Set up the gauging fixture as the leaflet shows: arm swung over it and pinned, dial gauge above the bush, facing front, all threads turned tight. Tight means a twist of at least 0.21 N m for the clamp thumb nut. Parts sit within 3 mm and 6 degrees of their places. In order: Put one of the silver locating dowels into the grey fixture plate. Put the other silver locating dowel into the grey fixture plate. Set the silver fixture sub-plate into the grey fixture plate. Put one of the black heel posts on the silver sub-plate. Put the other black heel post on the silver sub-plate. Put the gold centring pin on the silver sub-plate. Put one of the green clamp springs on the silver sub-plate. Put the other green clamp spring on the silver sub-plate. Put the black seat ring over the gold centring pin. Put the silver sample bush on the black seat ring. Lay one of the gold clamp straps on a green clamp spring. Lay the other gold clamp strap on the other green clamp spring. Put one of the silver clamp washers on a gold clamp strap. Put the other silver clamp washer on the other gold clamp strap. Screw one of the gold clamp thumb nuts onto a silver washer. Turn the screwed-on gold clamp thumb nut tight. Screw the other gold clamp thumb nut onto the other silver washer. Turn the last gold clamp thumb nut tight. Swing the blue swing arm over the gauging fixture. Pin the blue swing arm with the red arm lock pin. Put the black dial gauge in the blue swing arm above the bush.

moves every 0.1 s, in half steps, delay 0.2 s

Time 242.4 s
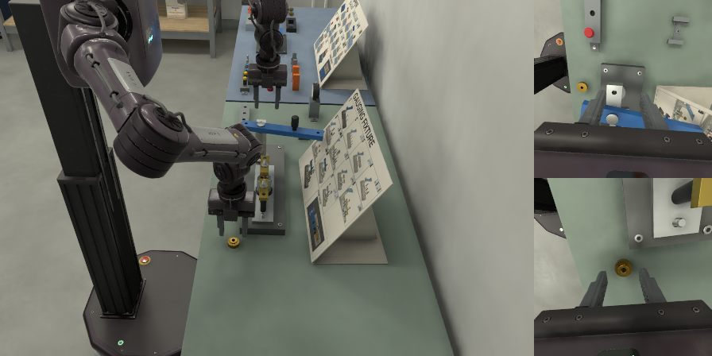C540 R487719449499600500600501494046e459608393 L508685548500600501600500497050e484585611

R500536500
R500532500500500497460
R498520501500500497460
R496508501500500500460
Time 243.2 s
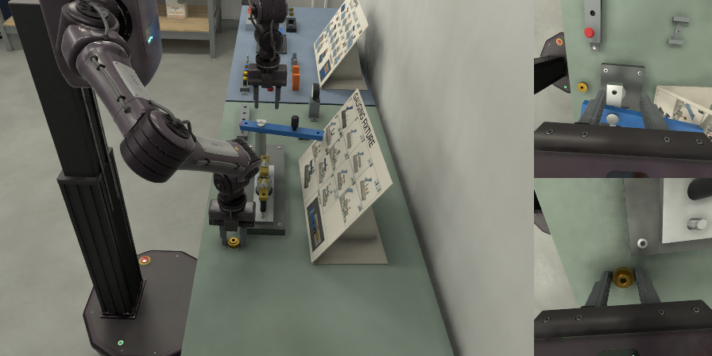C540 R487728449500600500600500494029e461612396 L508685548500600501600500497050e484585611

hold
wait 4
R498484501 L495494488495496504496
R497468503502498499500 L491488474492490509500
R498460504512498498500 L487482456484480516500
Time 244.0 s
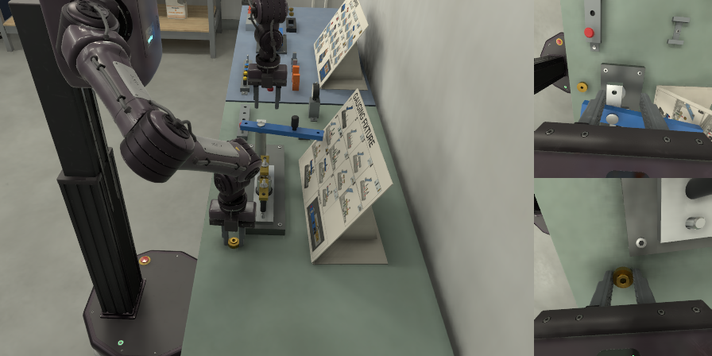C540 R487727449500600500600500493028e460612395 L508685548500600500600500497050e485586611

R499458508523500499500 L484478438478470524500
R503450513538500499500 L482474422473464530500
R506442516553500498500 L481472412467460533500
R510436518560500497500 L481472409466458534500e501530502
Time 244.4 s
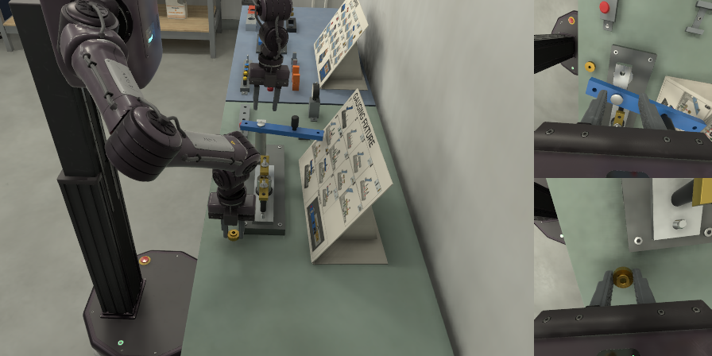C540 R487719451501599512600500494028e451606389 L505681537487598486598515514046e486589610

R512434524561500496500 L481474409465458537500
R515432524563498494500 L483476408465458537500
R516430523564498496500 L486480408464456535500
R515430521564500496500 L487482409466456534500
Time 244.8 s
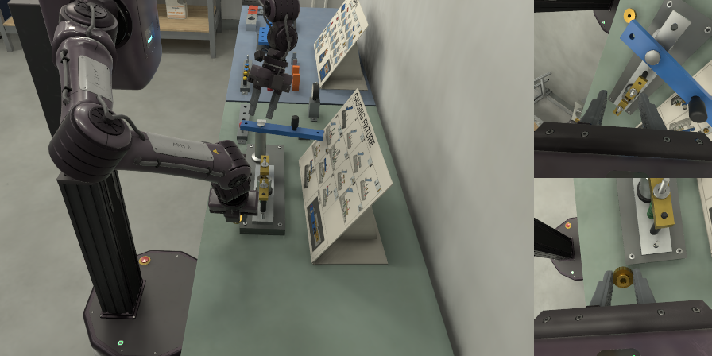C540 R490705455503584554600500494028e436601383 L502675516471585455581546535046e485597610

R516430523564500496500 L486484408467458535500
R517430520563500497500 L487488407464458535500e483570496
R515432518564498499500 L488492408464456535500e479574494
R513438515564498496500 L491492414464456535500
